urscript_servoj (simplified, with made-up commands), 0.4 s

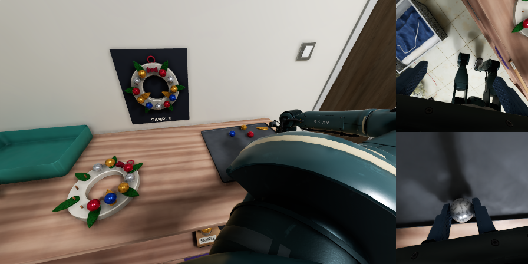R joints 77 126 -103 100 -86 65 1, 116 -638 36, 0 0 -100, -49 -87 0, 35. L joints 140 49 -109 110 -53 98 -121, 362 206 346, 0 0 -100, 0 -100 0, 110. Torso joints 340. Base. Head -50 35. Camera 86 -68 505, 53 -63 -57, -77 -64 0
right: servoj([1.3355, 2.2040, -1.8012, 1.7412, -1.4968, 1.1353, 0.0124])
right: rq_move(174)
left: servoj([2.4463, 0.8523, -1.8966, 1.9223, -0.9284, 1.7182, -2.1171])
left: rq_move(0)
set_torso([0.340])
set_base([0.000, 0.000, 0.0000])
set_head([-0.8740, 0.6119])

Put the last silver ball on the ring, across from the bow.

right: servoj([1.2992, 2.2327, -1.5931, 1.8808, -1.4745, 1.2921, 0.1028])
right: rq_move(195)
left: servoj([2.4469, 0.8509, -1.8962, 1.9195, -0.9273, 1.7197, -2.1181])
set_torso([0.339])
set_base([0.000, 0.000, 0.0001])
